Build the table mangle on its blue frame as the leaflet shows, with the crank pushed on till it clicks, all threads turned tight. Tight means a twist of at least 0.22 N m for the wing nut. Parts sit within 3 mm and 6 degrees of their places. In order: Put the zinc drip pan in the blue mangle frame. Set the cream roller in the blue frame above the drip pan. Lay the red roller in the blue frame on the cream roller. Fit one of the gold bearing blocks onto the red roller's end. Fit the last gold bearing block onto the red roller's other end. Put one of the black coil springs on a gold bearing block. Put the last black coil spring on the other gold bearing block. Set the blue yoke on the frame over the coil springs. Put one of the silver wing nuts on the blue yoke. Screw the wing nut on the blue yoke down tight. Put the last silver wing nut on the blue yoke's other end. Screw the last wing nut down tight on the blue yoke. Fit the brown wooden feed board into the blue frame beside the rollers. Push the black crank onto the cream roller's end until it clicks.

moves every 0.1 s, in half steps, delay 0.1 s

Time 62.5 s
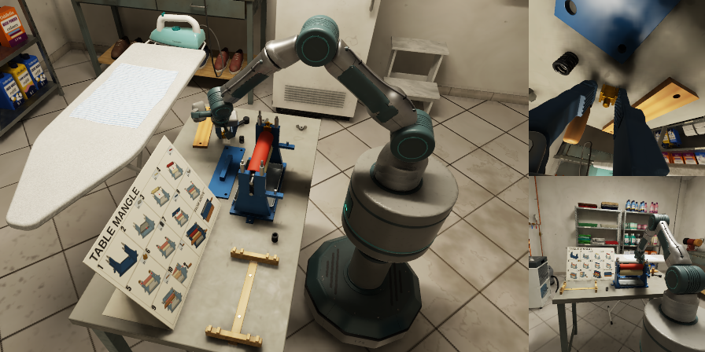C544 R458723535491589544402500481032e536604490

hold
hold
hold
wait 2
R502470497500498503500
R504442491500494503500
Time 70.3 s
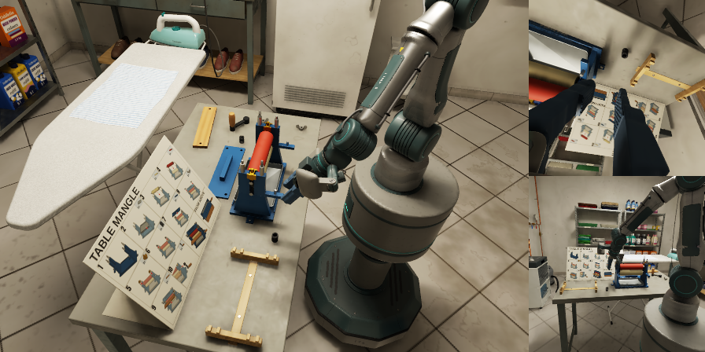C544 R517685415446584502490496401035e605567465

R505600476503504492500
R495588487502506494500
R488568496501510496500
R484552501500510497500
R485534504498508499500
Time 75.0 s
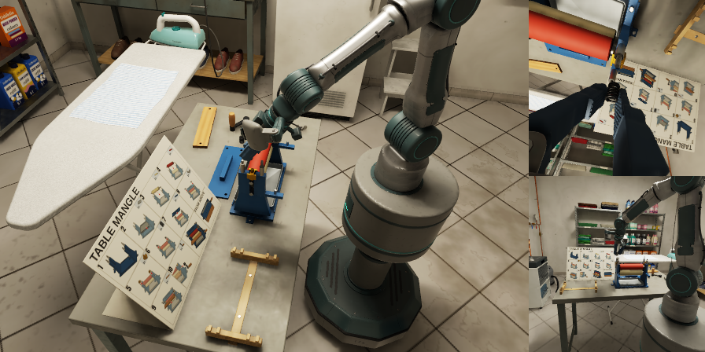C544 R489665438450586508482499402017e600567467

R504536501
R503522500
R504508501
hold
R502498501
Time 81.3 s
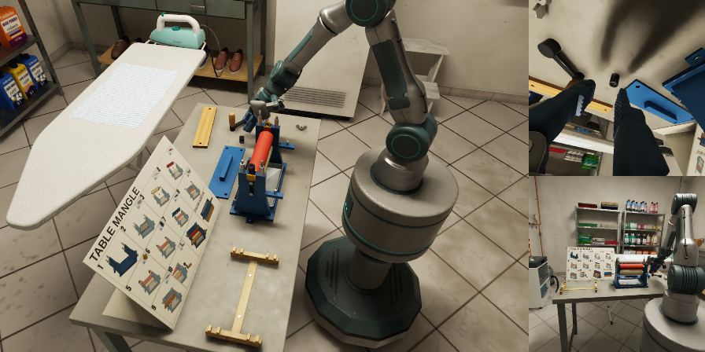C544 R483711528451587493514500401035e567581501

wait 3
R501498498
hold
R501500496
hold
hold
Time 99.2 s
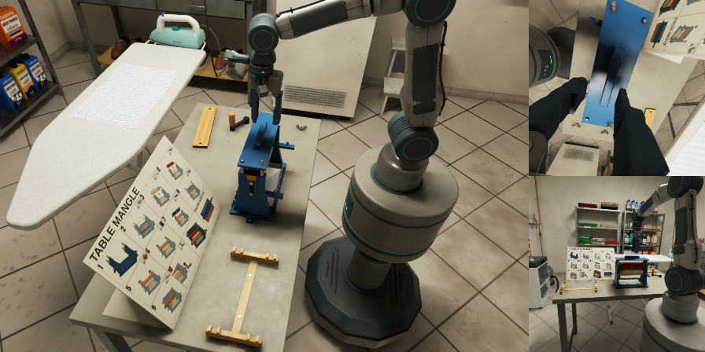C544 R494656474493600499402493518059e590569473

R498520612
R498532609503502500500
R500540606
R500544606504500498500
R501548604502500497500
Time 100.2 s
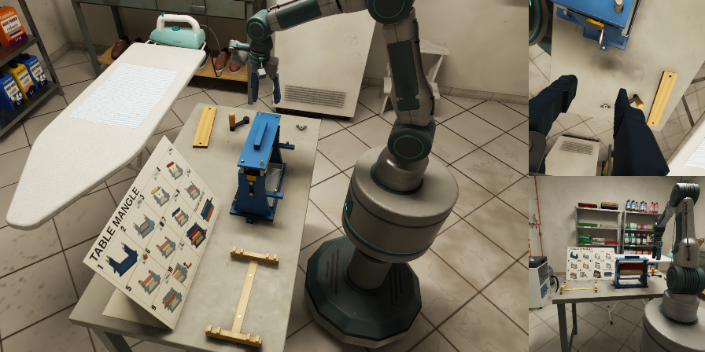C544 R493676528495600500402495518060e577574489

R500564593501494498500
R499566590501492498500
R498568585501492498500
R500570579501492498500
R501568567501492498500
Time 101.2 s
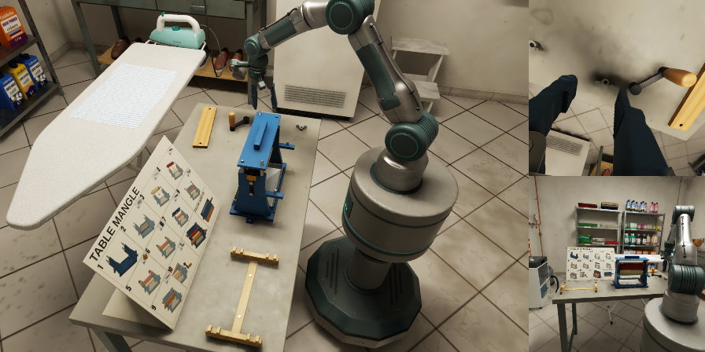C544 R492710562499600500400499504060e558593514

R502508501500498500500
R502502497
hold
hold
R501496498
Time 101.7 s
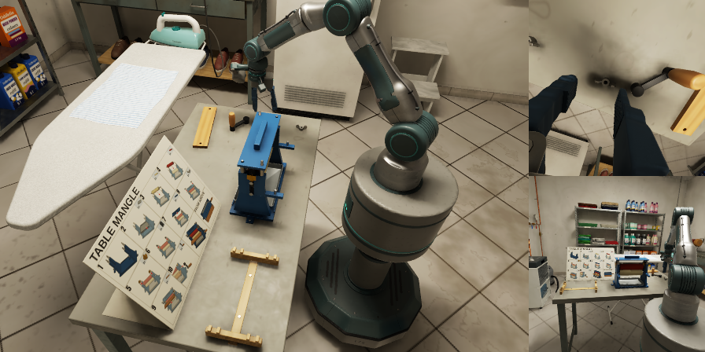C544 R492711563500600500400500503060e557594515

hold
R501494498
R501494496
hold
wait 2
R501520498
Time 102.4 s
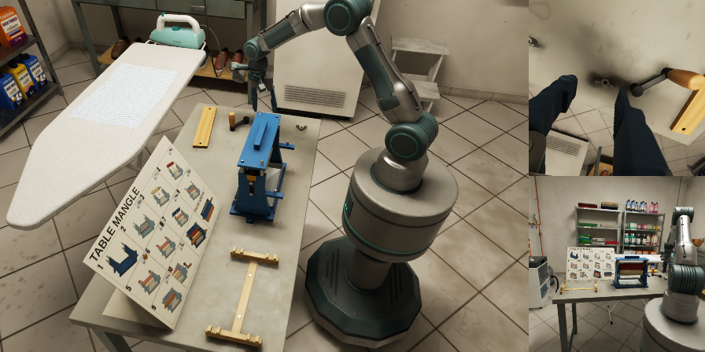C544 R492711562499600500400499503060e557594514

R501544498
R502558497
R504552498
R504538498
R504524498
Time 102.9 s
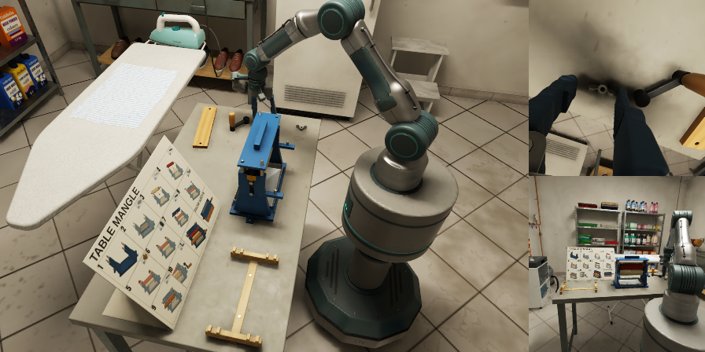C544 R493722562500600500400500503060e554598517

R502510497
hold
hold
R501496498502500501489
hold
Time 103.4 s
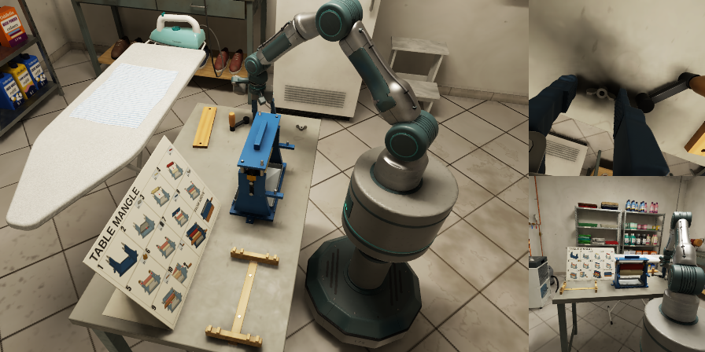C544 R493725562499600500400499503060e553599518

hold
hold
R501498498500500500487
hold
hold
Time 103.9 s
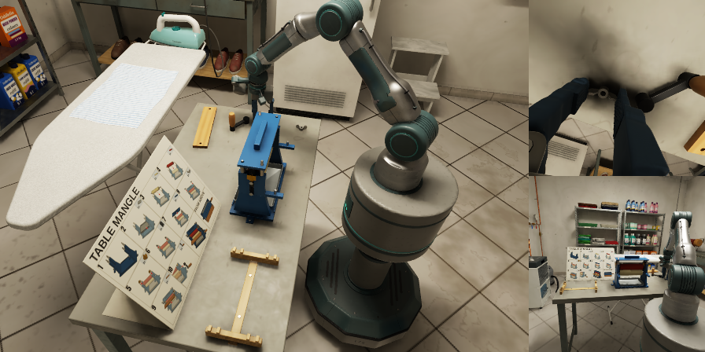C544 R493725562499600500400499503044e553599518

hold
R501498498500500500492
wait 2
R502470497502492501500
R502440494503482502500
R502408484504464505500
R503396472505450506500
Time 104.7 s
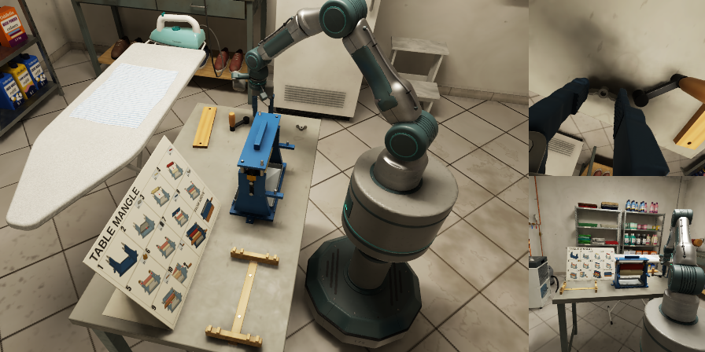C544 R493715561497600502400498491044e557593514

R506392457507442505500
R507396446508440503500
R506404433506438502500
R506408426506436502500
R508414420506434502500
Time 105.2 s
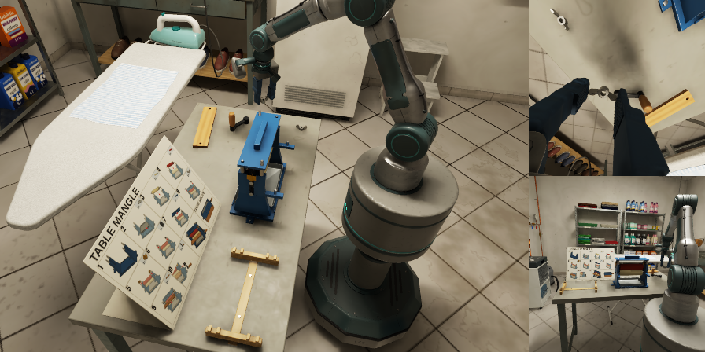C544 R494690547492600505420497441044e571579499

R510418414504432501500
R511424409506432499500
R508430407507432500500
R509436405506430502500
R510440404506430502500
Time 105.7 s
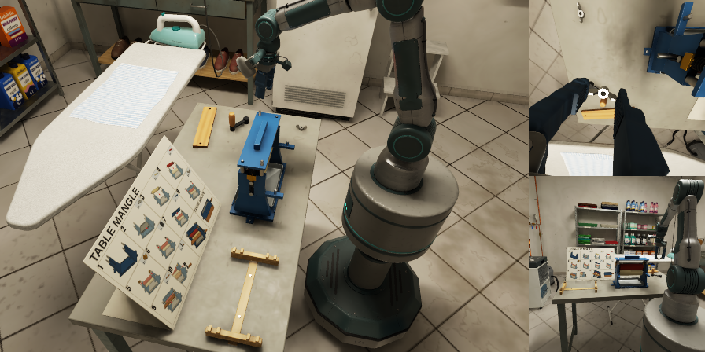C544 R496673527488599506462501407044e582572487

R510442404507432500500
R508446403507432500500
R508452403506430499500
R510456404506430499500
R510460404507430500500
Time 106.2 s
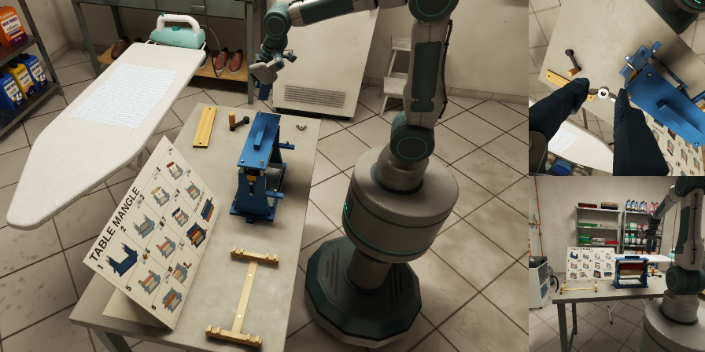C544 R498659503484599505523508403044e596568477

R508462403506432502500
R508466403507432500500
R508470403506430499500
R508476403506430499500
R510480404506430499500
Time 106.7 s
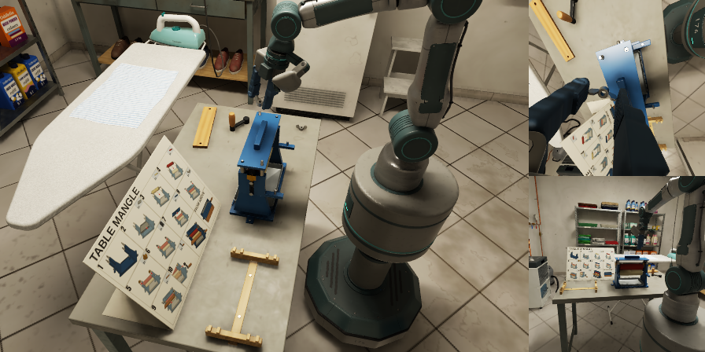C544 R500651478482598501574515435044e605566473

R509484401507430497500
R509490401507432497500
R510502404506432495500
R511512409506434492500
R510524421505440489500
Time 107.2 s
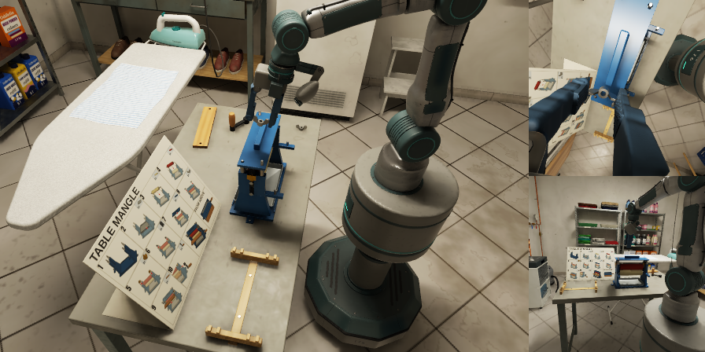C544 R503649453485599498598515491044e605566471

R509534435505450486500
R507540456505460486500
R506542475505470486500
R505534489503480490500
R503524495501486491500
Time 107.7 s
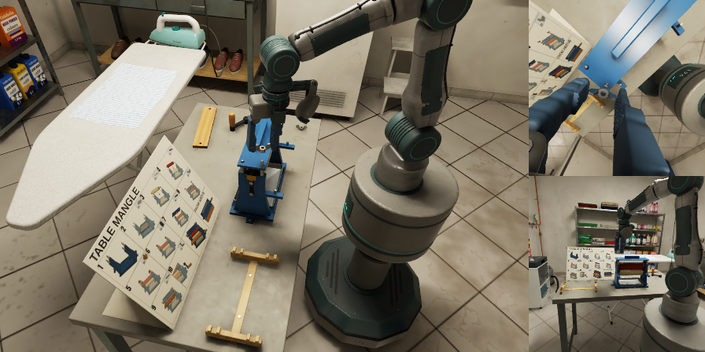C544 R504659441498600500595502530044e594568467

R503510500
hold
hold
hold
hold
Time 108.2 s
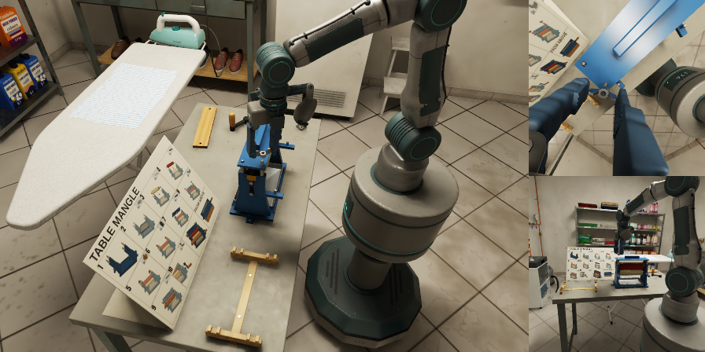C544 R504661440500600500595500533044e592568466

R503500502
R502500504
hold
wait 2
R502508501
R500518500
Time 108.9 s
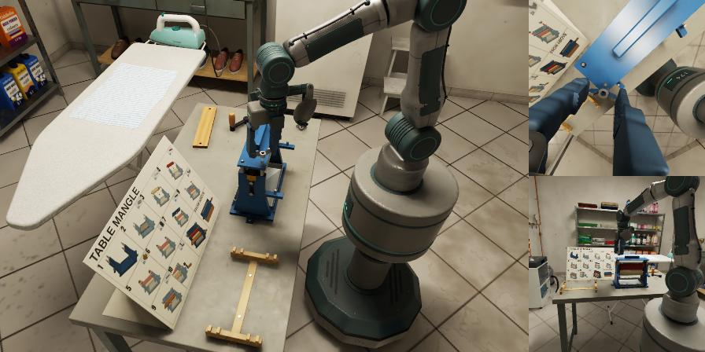C544 R504661441500600500595500533044e592568467

R500524500501500498500
R501520498
R503516500
R502510501
R503504502
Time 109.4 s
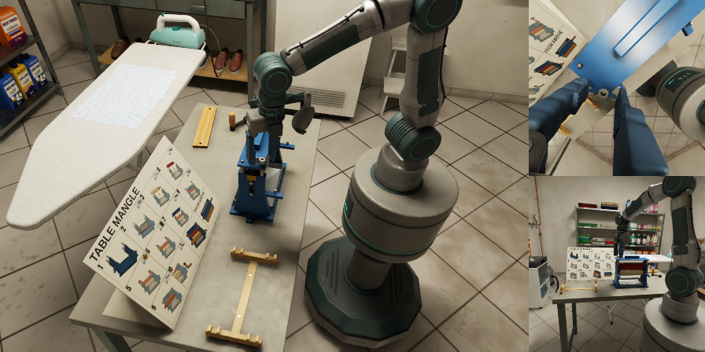C544 R504667440500600500595499533044e590569466

hold
hold
R502500497500524500500
R504500491500550500500
R504500488500572500500
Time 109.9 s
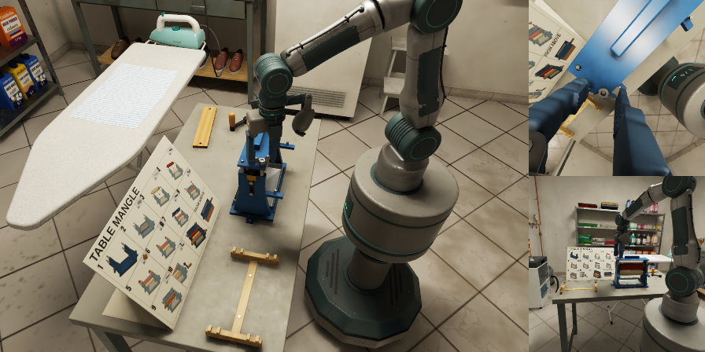C544 R504667440500600500597500522044e590569466

R502500484500584500500
R500500483500590500500
R497500483500588500500
R495500487498576499500
R495500489497560500518
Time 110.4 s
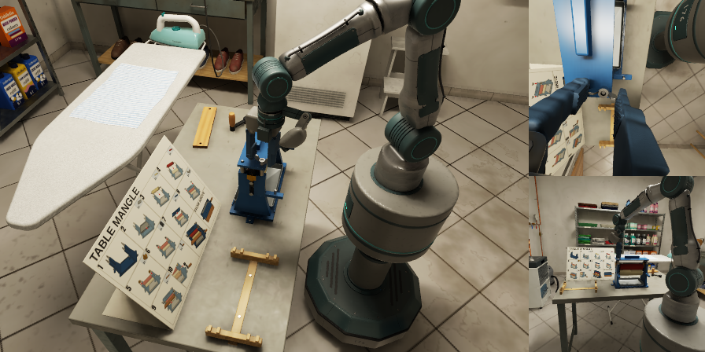C544 R504667436501600501588500452044e588569464

R497500493497536500500
hold
hold
R502496504
hold
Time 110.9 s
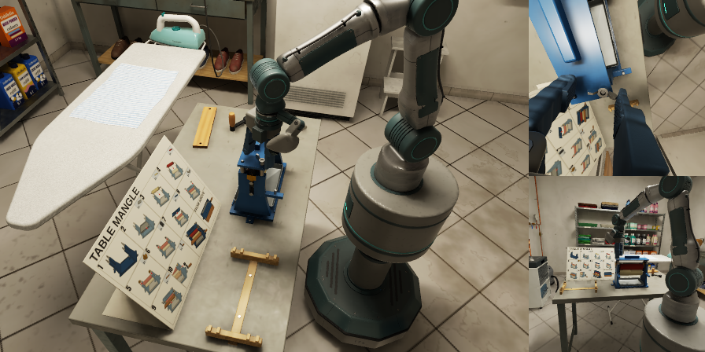C544 R503668435501600499575499434062e587570464

hold
hold
R506496499502500501504
R506496492502500501513
R492490477500500503500
R469484471
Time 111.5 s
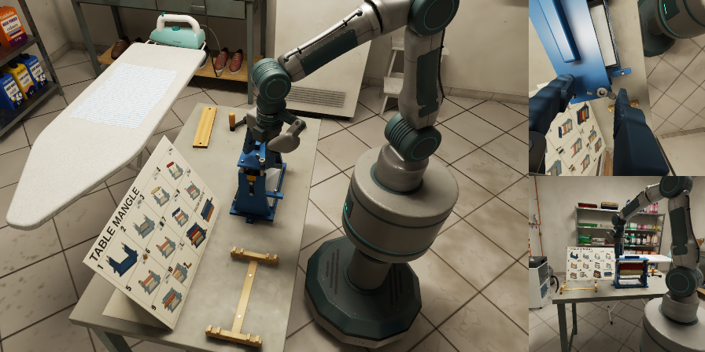C544 R503667434501600500576499434071e587570464

R447486492
R439494523
R455498549499500502500
R481496558
R512494555500498503500
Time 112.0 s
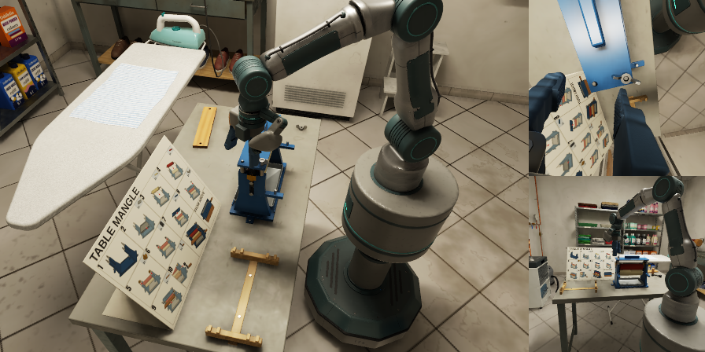C544 R492666435500600500576500434075e579572462

R532496548502496501500
R545498540500490500500
R547498527500486500500
R549500501500484500500
R541498473501484498500
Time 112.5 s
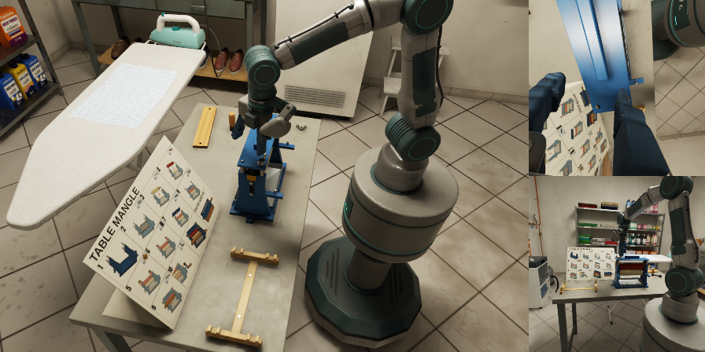C544 R499666446499600499580500440075e589569467

R517498456501484498500
R492498450500484500500
R476500448500484500500
R469500451500484500500
R459498475500484500500
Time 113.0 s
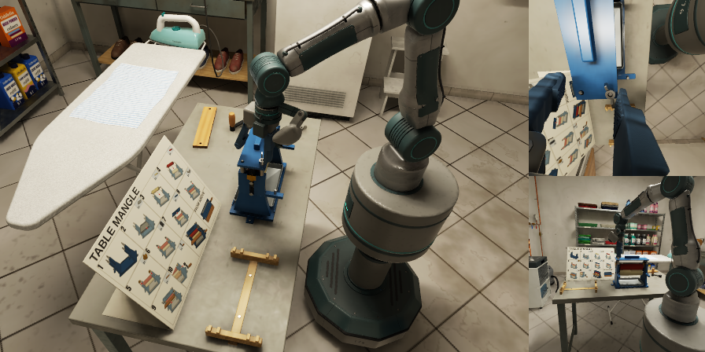C544 R500666435500600500588501452075e585570463

R454496502497484500500
R466496530497484500500
R485498546499484502500
R505498555499484502500
R518496554500484500500
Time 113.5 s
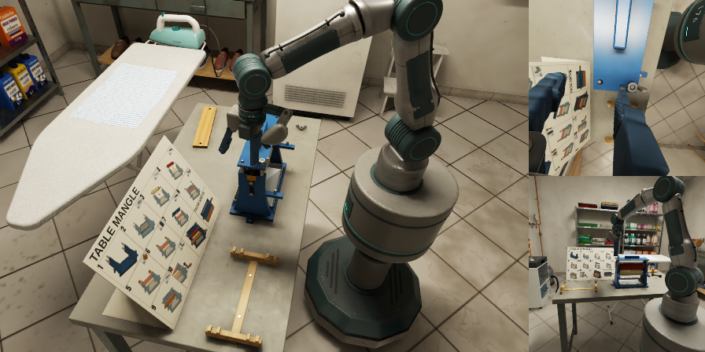C544 R492666437500600499593500464075e580572463

R533498543500484500500
R543498523502484501500
R548498498502484501500
R540498475501484498500
R523498455501484498500
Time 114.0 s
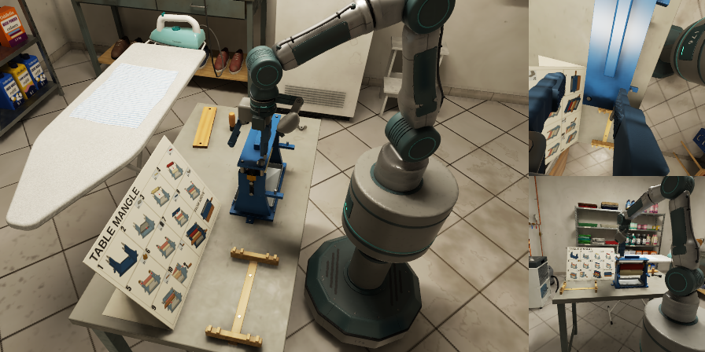C544 R500666444499600499598501479075e589569466

R504498446501482498500
R488498445500482500500
R475500453498484499500
R461498475498486499500
R454498499497484500500
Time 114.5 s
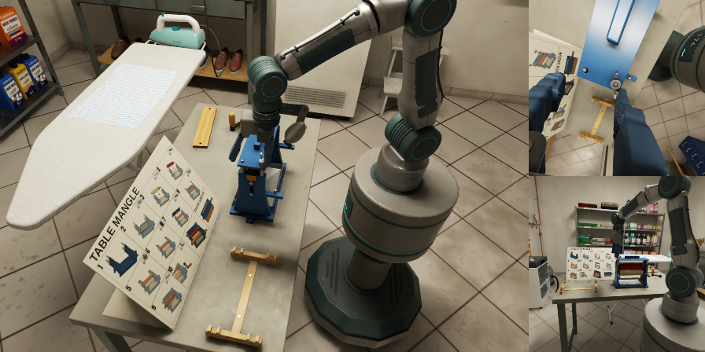C544 R499666433500600500600500492075e585570463

R465498529499484502500
R482498549499484502500
R497496559499484502500
R505496558500484500500
R526498543500484500500
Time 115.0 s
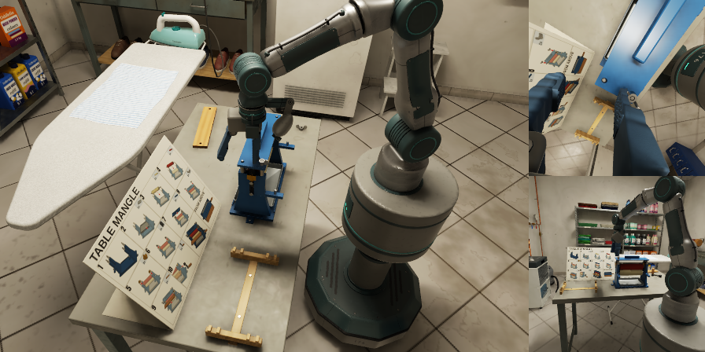C544 R492666441500600499600500508075e581572465

R544498524502484501500
R551498495502484501500
R541498470500484500500
R529498452501484498500
R520498445501484498500
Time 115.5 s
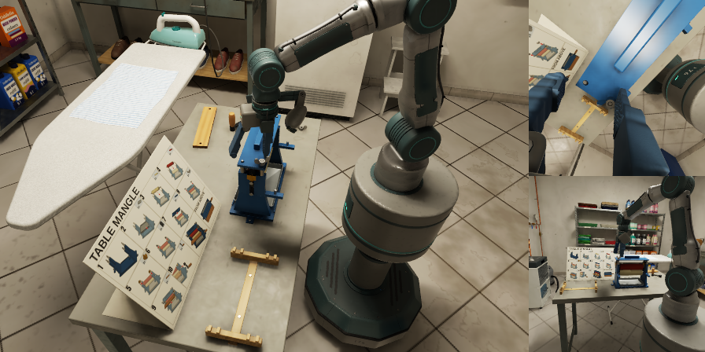C544 R501666442499600499598501522075e588569465

R500498446498484499500
R479498458498484499500
R461498479498484499500
R454498499499484502500
R460498525499484502500
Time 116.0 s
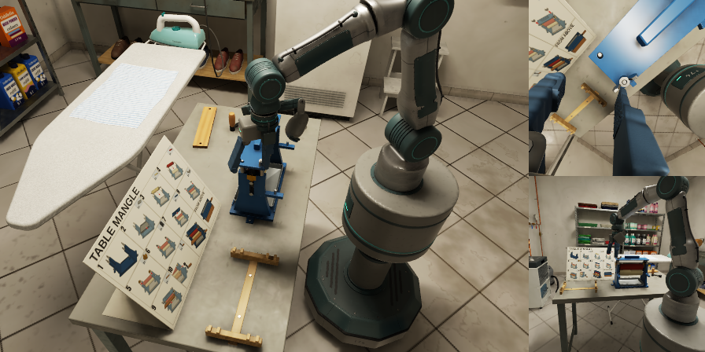C544 R497666432501600500593500536075e581572462

R473498545499484502500
R488498555500484500500
R502498553500486500500
R526498543500490500500
R546496525
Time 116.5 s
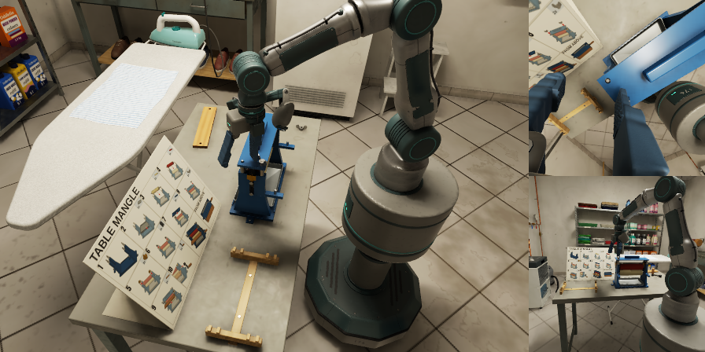C544 R492667442500600499588500548075e581571465

R552496496
R544498473502500501481
R532502476
R521506491500500500473
R512510504498500499500
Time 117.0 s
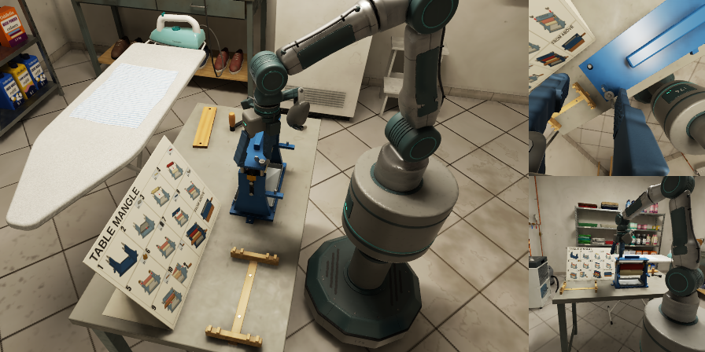C544 R502667441499600500587501549061e588569466

R507512505
R503508502
hold
hold
R505498496500532500491
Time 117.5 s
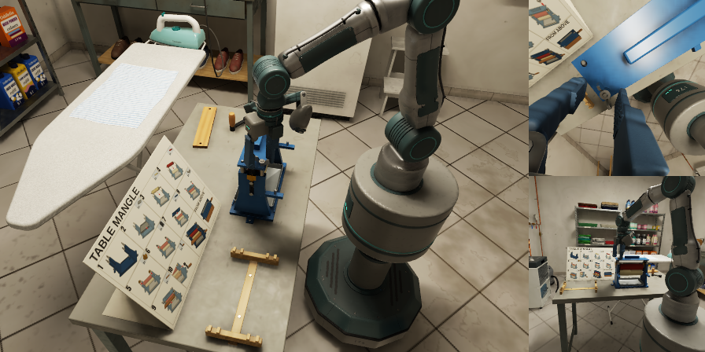C544 R503669441500600499587500549048e588569466

R507498490500566500500
R506498485500592500500
R504496484500606500500
R500496483500614500500
R496498485500614500500
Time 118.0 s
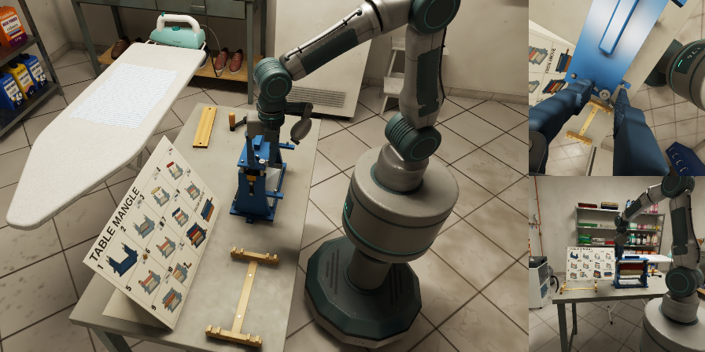C544 R504669438500600500600500493039e588569465

R493498485500614500500
R489498487500614500500
R485498490499616502500
R486498492499616502500
R485498497499614502500
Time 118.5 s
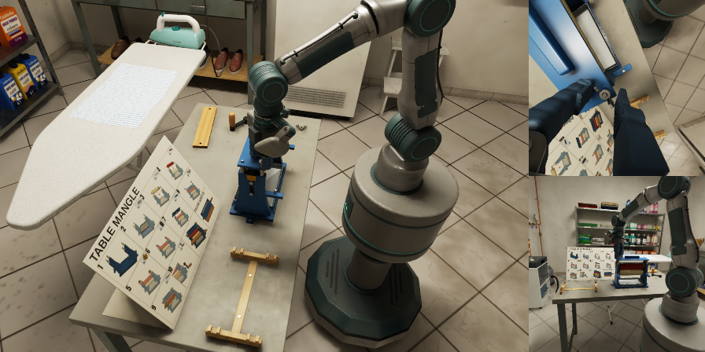C544 R501669434500600500538500407039e585571463

R484498501500614500500
R485498504500614500500
R484498508500612500500
R487498511502602501500
R490498510502590501500
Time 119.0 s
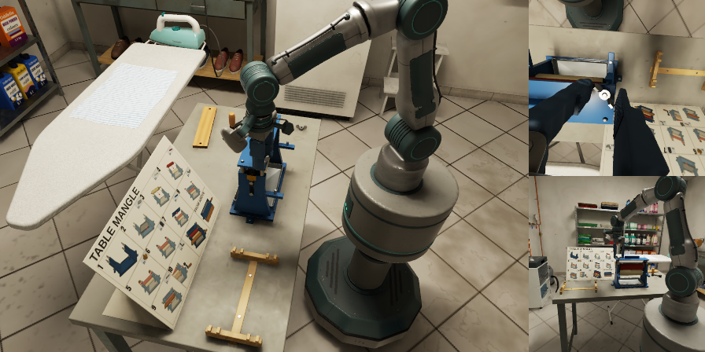C544 R496669435501600499443500418039e581572462

R495498511500576503500
R496498512499566502500
R499498512500556500500
R502498511500550500500
R505498511502544501500
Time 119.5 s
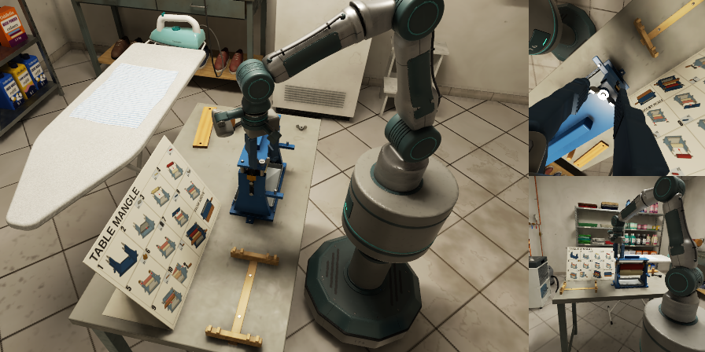C544 R494669436501600499407500464044e580572463

R505498511500540500500
R506500509500534500500
R507500507500526500500
R508500506502516501500
hold
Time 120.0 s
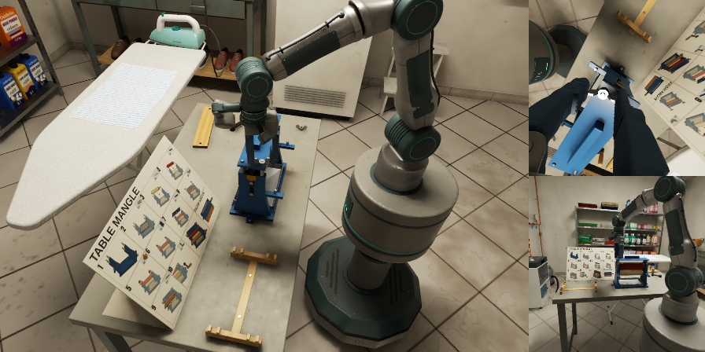C544 R493669438500600499401500490044e580572463

hold
R508502503500502500512
hold
hold
hold
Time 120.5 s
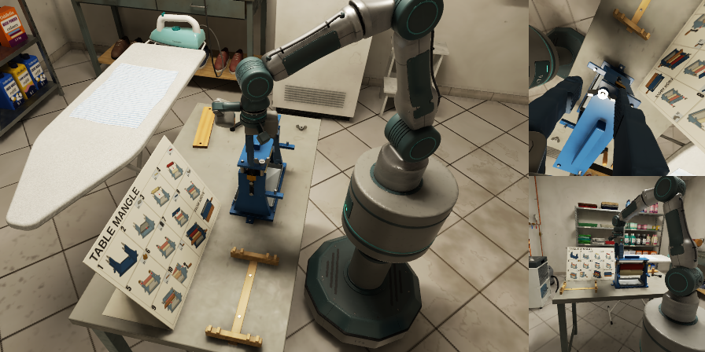C544 R493669438500600499400500494056e580572463

hold
R503500502
R499500502
R497500500
hold
hold
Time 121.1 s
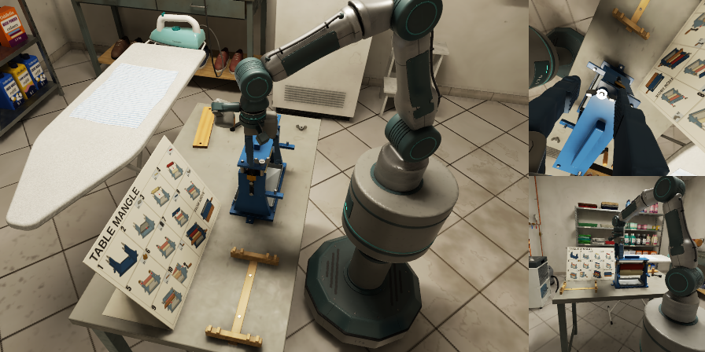C544 R492669438500600500400500494056e579572463

hold
R503470502500498500504
R509446501500492500500
R533438506499472504500
R559454513499448509500
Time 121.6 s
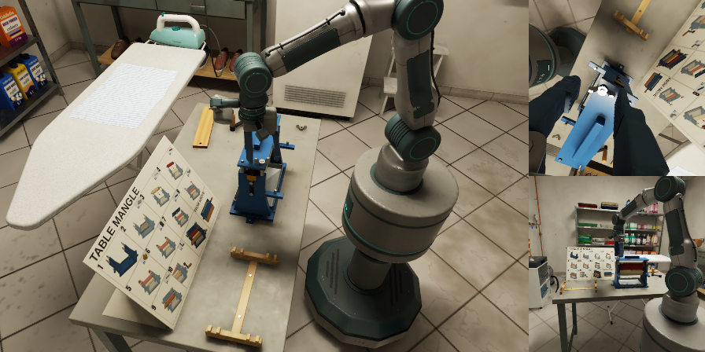C544 R493664438500600500400500492056e581572463

R580472533499434509500
R584490551500430507500
R581508568502430504500
R577520578505430503500
R574528585506432502500
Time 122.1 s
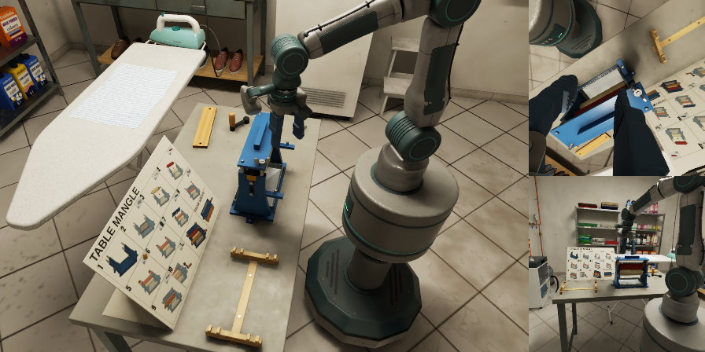C544 R512660449494600498423494437060e607566471

R570532587507434500500
R565536591507436500500
R561540593507438500500
R558544594507442497500
R556544594508444496500
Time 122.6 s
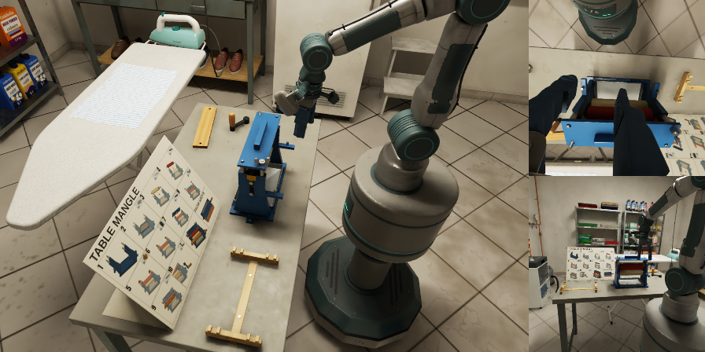C544 R527668470493600498465496407060e620566473

R550546595508446496500
R550546595506448495500
R547548595505450493500
R545550599505450493500
R542552599502450494500
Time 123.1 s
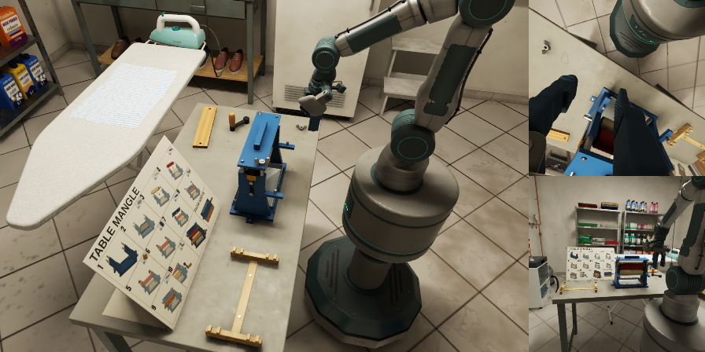C544 R541681496497600499515500401060e619566470

R538552598500448493500
R535552599500448493500
R531552601499446494500
R525552602498444496500
R520554603498442499500
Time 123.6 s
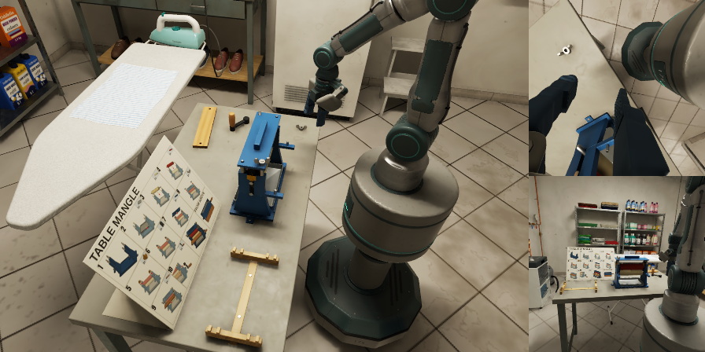C544 R550695521501600497558496419060e603567481

R511554601500440500500
R502550600502438501500
R488542585503440502500
R479534571505446503500
R471522548505456503500
